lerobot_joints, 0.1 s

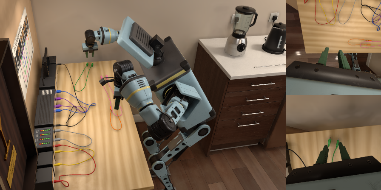R joints 118 79 -80 86 69 -96 88, 486 -632 98, 4 -34 -94, -99 -13 0, 34. L joints 148 58 -71 113 115 -115 50, 410 287 320, 13 -3 -99, -22 -98 0, 31. Torso joints 332. Base. Camera 566 1364 1184, -20 -78 -59, -97 22 5
{"right_j1.pos": 118.1, "right_j2.pos": 78.8, "right_j3.pos": -80.1, "right_j4.pos": 86.5, "right_j5.pos": 69.0, "right_j6.pos": -95.7, "right_j7.pos": 88.0, "right_grip.pos": 31, "left_j1.pos": 147.6, "left_j2.pos": 58.1, "left_j3.pos": -71.0, "left_j4.pos": 112.9, "left_j5.pos": 115.0, "left_j6.pos": -114.9, "left_j7.pos": 50.1, "left_grip.pos": 28, "t1.pos": 332.3, "forward.pos": 0.0, "left.pos": 0.0, "turn_left.pos": 0.0}

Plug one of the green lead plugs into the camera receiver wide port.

{"right_j1.pos": 119.5, "right_j2.pos": 73.4, "right_j3.pos": -83.6, "right_j4.pos": 76.3, "right_j5.pos": 68.8, "right_j6.pos": -97.1, "right_j7.pos": 98.5, "right_grip.pos": 31, "left_j1.pos": 147.4, "left_j2.pos": 58.2, "left_j3.pos": -71.1, "left_j4.pos": 113.0, "left_j5.pos": 114.9, "left_j6.pos": -114.8, "left_j7.pos": 50.0, "left_grip.pos": 28, "t1.pos": 333.4, "forward.pos": 0.0, "left.pos": 0.1, "turn_left.pos": 0.0}
